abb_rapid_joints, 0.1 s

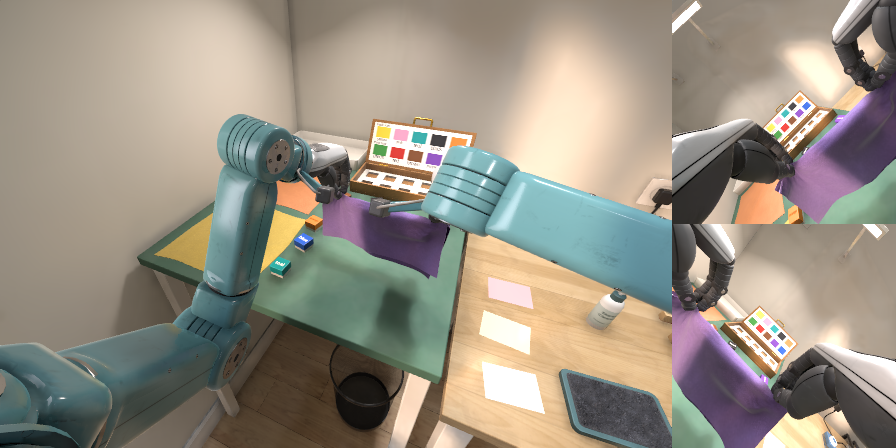R joints 99 -1 -85 84 34 -79 77, 594 115 170, 34 6 -94, 92 19 34, 0, tips 17 48 120, 22 53 125, 5 52 124. L joints 45 15 4 122 14 -100 6, 570 294 171, 34 1 -94, -94 -3 -34, 0, tips 16 -49 124, 20 -63 125, 4 -57 125. Torso joints 257. Base. Head 32 37. Camera 162 45 466, 68 42 -61, 52 -85 0
T_ROB_R: MoveAbsJ [99.4,-1.2,-85.4,83.7,34.2,-78.7,76.6], vmax, fine, tool0;
T_ROB_R: g_MoveTo 0.0;
T_ROB_R: Set_thumb [16.7,48.0,120.2];
T_ROB_R: Set_index [22.2,53.2,125.0];
T_ROB_R: Set_middle [4.5,51.8,123.6];
T_ROB_L: MoveAbsJ [44.6,15.1,3.8,122.3,14.2,-100.0,5.9], vmax, fine, tool0;
T_ROB_L: g_MoveTo 0.0;
T_ROB_L: Set_thumb [15.8,-49.4,123.5];
T_ROB_L: Set_index [20.0,-63.2,125.1];
T_ROB_L: Set_middle [4.1,-57.2,124.9];
Set_torso [257.3];
Set_base [0.0,0.0,0.0];
Set_head [31.6,37.3];

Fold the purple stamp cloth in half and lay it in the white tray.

T_ROB_R: MoveAbsJ [99.3,2.9,-85.9,89.4,30.8,-80.4,78.9], vmax, fine, tool0;
T_ROB_R: Set_thumb [18.8,66.3,110.3];
T_ROB_R: Set_index [19.2,33.7,115.3];
T_ROB_R: Set_middle [4.5,45.1,119.4];
T_ROB_L: MoveAbsJ [44.9,13.2,0.8,121.9,11.7,-96.6,6.8], vmax, fine, tool0;
T_ROB_L: Set_thumb [18.9,-77.5,108.4];
T_ROB_L: Set_index [20.0,-43.4,117.8];
T_ROB_L: Set_middle [4.7,-46.9,120.1];
